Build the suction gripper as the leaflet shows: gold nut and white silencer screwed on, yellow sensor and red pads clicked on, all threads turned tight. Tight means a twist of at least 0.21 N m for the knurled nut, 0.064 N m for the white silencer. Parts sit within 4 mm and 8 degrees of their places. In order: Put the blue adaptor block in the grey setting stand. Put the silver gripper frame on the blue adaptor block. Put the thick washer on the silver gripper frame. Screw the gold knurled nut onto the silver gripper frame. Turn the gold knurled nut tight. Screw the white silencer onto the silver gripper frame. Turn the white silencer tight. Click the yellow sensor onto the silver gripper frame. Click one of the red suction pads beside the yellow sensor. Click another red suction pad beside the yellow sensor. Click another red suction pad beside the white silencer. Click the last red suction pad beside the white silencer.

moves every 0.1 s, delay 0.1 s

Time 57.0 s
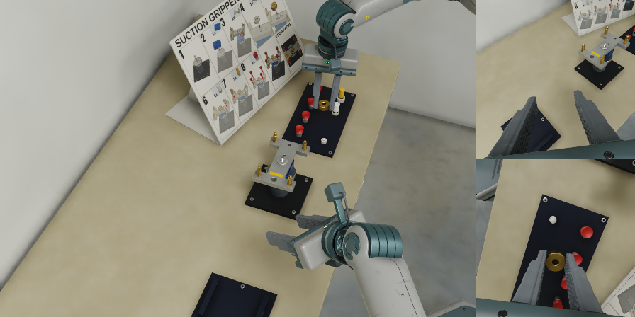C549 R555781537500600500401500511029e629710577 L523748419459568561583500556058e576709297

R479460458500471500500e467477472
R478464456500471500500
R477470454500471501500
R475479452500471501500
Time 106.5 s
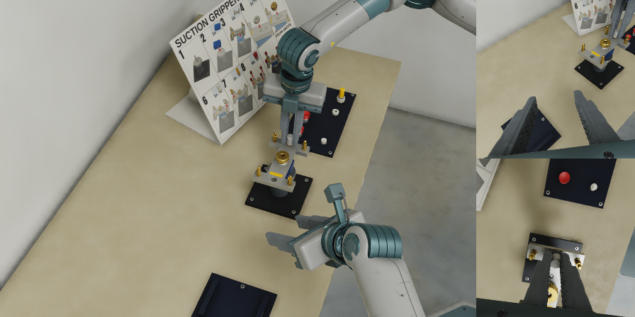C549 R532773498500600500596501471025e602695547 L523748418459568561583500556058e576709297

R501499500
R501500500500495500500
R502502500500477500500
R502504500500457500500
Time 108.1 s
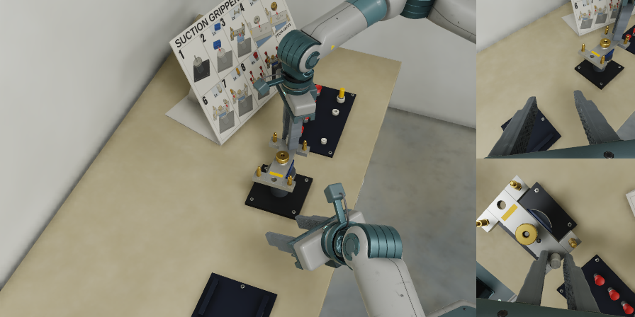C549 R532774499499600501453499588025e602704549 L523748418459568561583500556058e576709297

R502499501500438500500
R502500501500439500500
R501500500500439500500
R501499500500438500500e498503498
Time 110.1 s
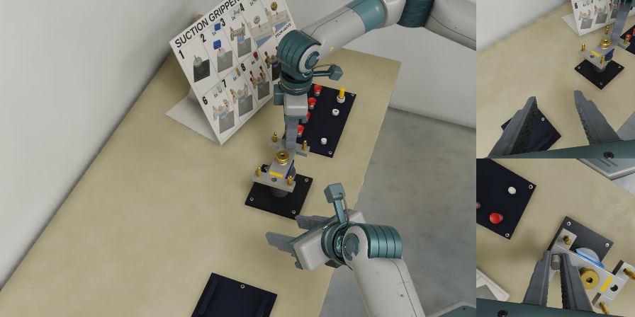C549 R532775498499600500500500400015e601710550 L523748418459568561583500556058e576709297

hold
R501499501500505500500
R501499501500524500500
R501499501500544500500e499496498
R501499502500556500500
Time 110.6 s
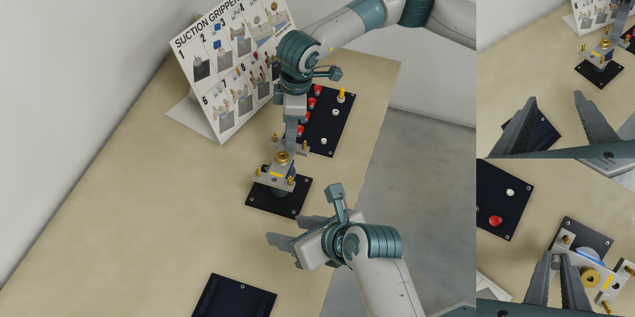C549 R532775498499600500483500401015e601710550 L523748418459568561583500556058e576709297

R501499502500560500500
R502499502500562500500
R502499502500562500500
R502499502500562500500
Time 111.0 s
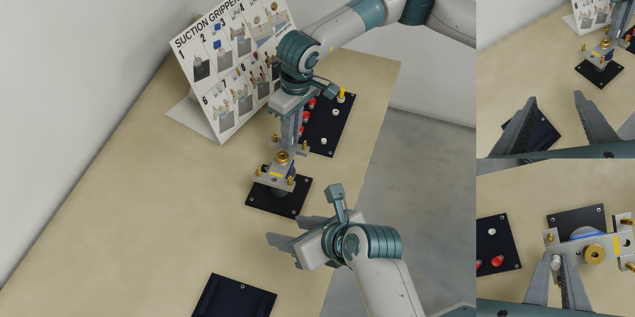C549 R532775498499600500421499439015e601709550 L523748418459568561583500556058e576708297

R502499502500562500500e500493498
R502499502500562500500
R502499502500562500500
R502499502500563500500
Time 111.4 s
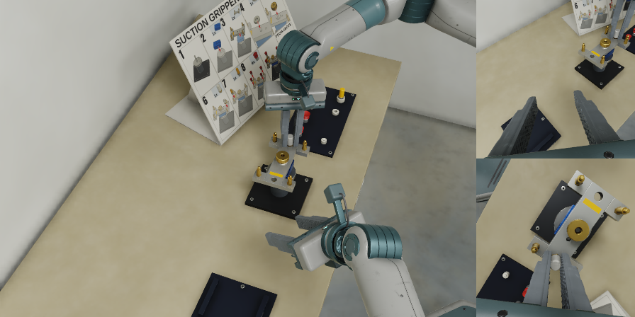C549 R532775498499600500401499511015e601706550 L523748418459568561583500556058e575709297

R503499502500563500500
R503499502500562500500
R503499502500562500500
R503499502500562500500
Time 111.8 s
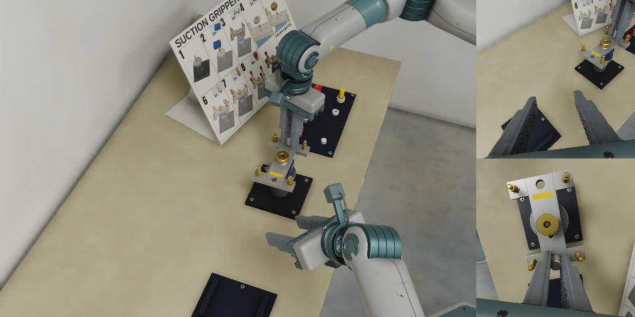C549 R532775498499600500437500577015e602705549 L523748418459568561583500556058e575709297

R503499501500562500500
R503499501500562500500
R503499501500562500500
R503499501500562500500
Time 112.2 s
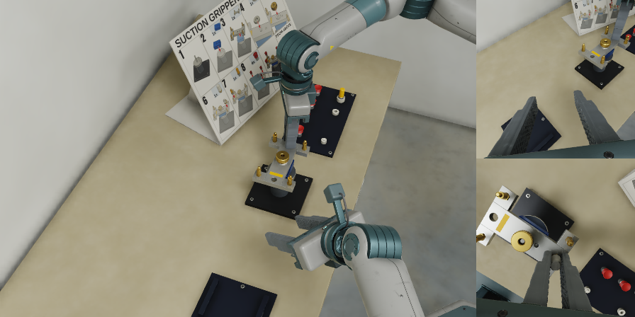C549 R532775498499600500509500600015e602703549 L523748418459568561583500556058e575709297

R503499501500562500500e500491497
R503499501500562500500
R503499500500562500500
R502499500500562500500
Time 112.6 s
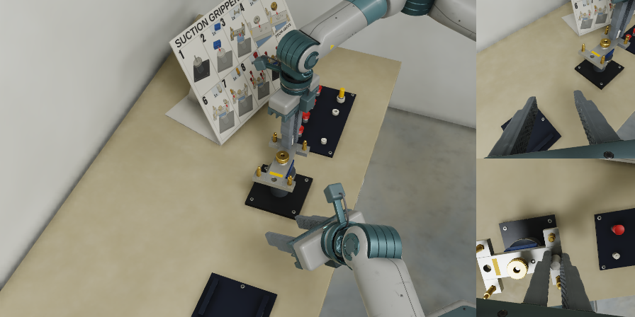C549 R532775498499600500576501565015e602700549 L523748418459568561583500556058e576709297

R502499500500562500500
R502499500500562500500
R502499500500557500500
R502499500500538500500
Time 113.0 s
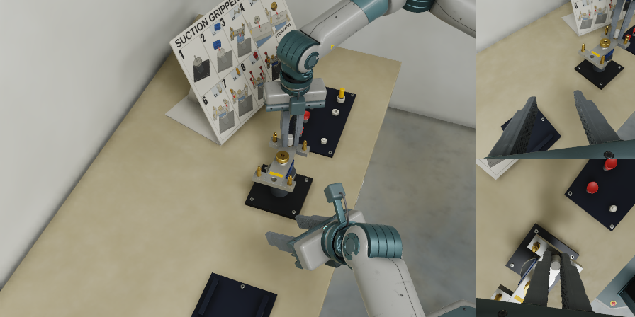C549 R532775498499600500600501494015e602698548 L523748419459568561583500556058e576709297

R502499500500518500500
hold
R502499500500501500500
hold
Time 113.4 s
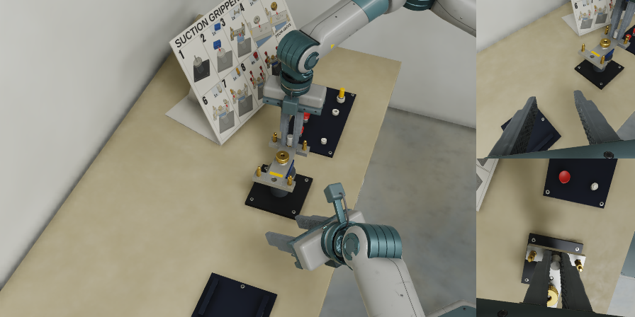C549 R532775498499600500595501470015e602697548 L523748419459568561583500556058e576709297

R502499500500500500510
hold
hold
hold
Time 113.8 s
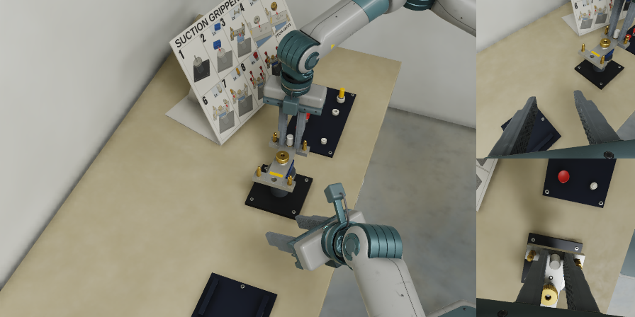C549 R532775498500600500595500470025e602697548 L523748418459568561583500556058e576709296

R501499501500495500500
R501499501500477500500
R501499501500457500500
R502499501500444500500
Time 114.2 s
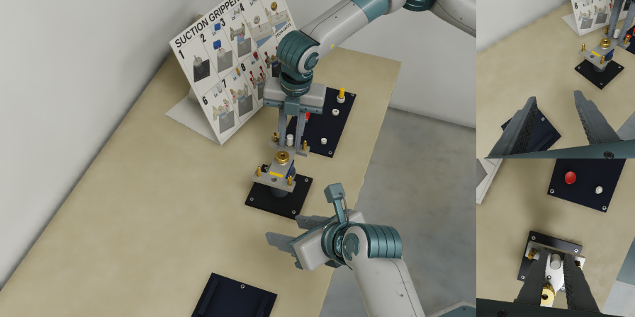C549 R532775498500600500600500494025e602698548 L523748418459568561583500556058e576709297

R502499501500439500500
R502499501500438500500
R502499501500438500500
R502499501500438501500e498506500
